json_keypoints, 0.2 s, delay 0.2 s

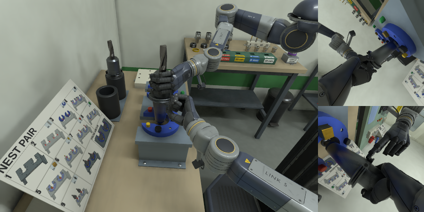R 618 -51 312, 97 -12 -20, 11 99 -6, 32, tips 25 19 123, 23 77 126, 5 55 120, -14 52 115, -27 63 109. L 583 51 295, 93 -38 4, 37 93 5, 0, tips 32 -78 94, 46 -105 120, 5 -41 64, -10 -38 59, -22 -37 55. Base. Camera 574 489 656, 2 -77 -64, -100 -6 3
{"right": {"points": [500.8, -36.2, 335.6, 614.6, -76.7, 313.5, 620.4, -25.4, 310.3], "thumb": [25.1, 19.0, 122.9], "index": [22.9, 76.8, 126.0], "middle": [5.1, 54.7, 120.4], "ring": [-13.8, 52.4, 114.9], "little": [-27.3, 62.5, 109.3]}, "left": {"points": [471.7, 95.9, 289.9, 586.5, 60.0, 295.6, 579.0, 41.5, 294.6], "thumb": [32.4, -78.3, 94.4], "index": [46.1, -105.4, 120.4], "middle": [5.2, -40.6, 63.7], "ring": [-10.3, -37.9, 59.3], "little": [-22.1, -37.5, 54.8]}, "base": [0.0, 0.0, 0.000]}

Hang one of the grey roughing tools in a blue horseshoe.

{"right": {"points": [495.9, -30.4, 290.6, 610.5, -64.1, 268.9, 614.7, -27.4, 265.7], "thumb": [17.6, 51.3, 113.9], "index": [22.1, 62.0, 124.7], "middle": [4.9, 45.8, 114.9], "ring": [-11.6, 44.3, 109.6], "little": [-26.2, 63.4, 109.4]}, "left": {"points": [469.8, 96.1, 249.3, 585.1, 61.7, 255.3, 577.8, 43.1, 255.4], "thumb": [32.3, -78.4, 94.5], "index": [11.3, -100.5, 122.9], "middle": [5.1, -39.8, 64.4], "ring": [-10.4, -38.0, 59.1], "little": [-21.9, -37.5, 54.8]}, "base": [0.1, -0.1, 0.000]}
